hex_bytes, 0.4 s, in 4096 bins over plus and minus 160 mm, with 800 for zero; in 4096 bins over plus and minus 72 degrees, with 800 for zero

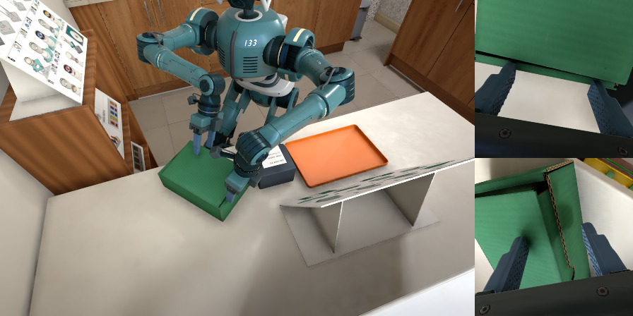R -140 626 554, -23 91 -35, 50 42 76, 60. L -24 629 397, -19 97 12, 55 0 83, 80. Base. Camera 717, -3 78 63, 100 4 0

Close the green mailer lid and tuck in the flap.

7FC8618CB7F87FB801757800800800800800800460800800800
